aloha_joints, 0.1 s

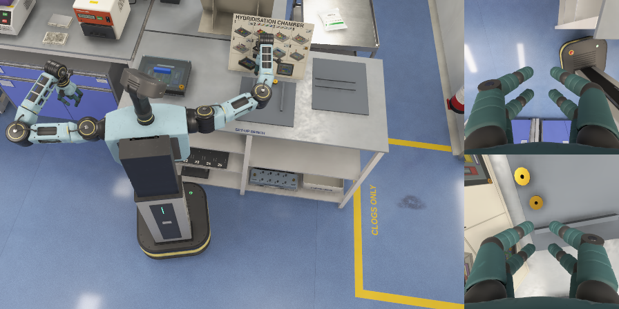R joints 76 72 -65 65 -98 99 17, 473 -558 103, -1 1 -100, -91 42 1, 19, tips 19 -18 131, 19 18 131, -19 17 131, -19 -17 131. L joints 115 95 -98 127 -81 105 -71, 337 370 161, 0 0 -100, -26 -97 0, 21, tips 19 19 131, 19 -19 131, -19 -19 131, -19 18 131. Torso joints 663. Base. Camera -847 -199 1660, 48 -8 -88, -12 -99 3
[2.004, 1.655, -1.703, 2.225, -1.411, 1.827, -1.238, 0.19, 0.019, 0.019, 0.131, 0.019, -0.019, 0.131, -0.019, -0.019, 0.131, -0.019, 0.018, 0.131, 1.325, 1.258, -1.143, 1.139, -1.710, 1.719, 0.294, 0.17, 0.019, -0.018, 0.131, 0.019, 0.018, 0.131, -0.019, 0.017, 0.131, -0.019, -0.017, 0.131, 0.663, 0.000, 0.000, 0.000]

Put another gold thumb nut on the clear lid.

[2.004, 1.655, -1.703, 2.225, -1.411, 1.827, -1.239, 0.19, 0.019, 0.019, 0.131, 0.019, -0.019, 0.132, -0.019, -0.019, 0.131, -0.019, 0.019, 0.131, 1.282, 1.237, -1.158, 1.052, -1.723, 1.646, 0.228, 0.17, 0.018, -0.018, 0.131, 0.019, 0.018, 0.131, -0.019, 0.017, 0.131, -0.019, -0.017, 0.131, 0.663, 0.000, 0.000, 0.000]
